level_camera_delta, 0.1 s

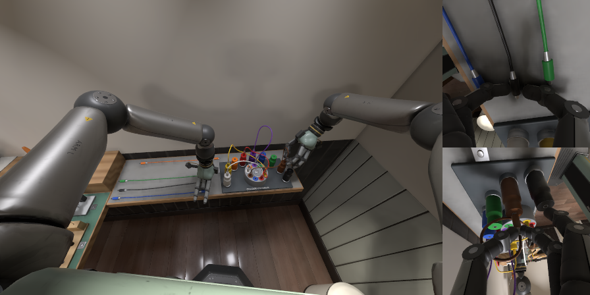R 306 535 454, -54 82 -20, 17 -12 -98, 0, tips 0 -6 142, 23 48 152, 0 12 147, -23 46 149. L -68 663 390, -2 100 -6, 26 6 96, 14, tips 0 17 129, 23 -102 129, 0 -15 130, -23 -100 132. Base. Camera 1514, 0 72 69, 100 0 0

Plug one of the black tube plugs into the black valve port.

R499520499500500499500t500516491i500496499m500466480r500496499 L500501500500500500492t500496500i500501500m500505500r500497497 B500500500
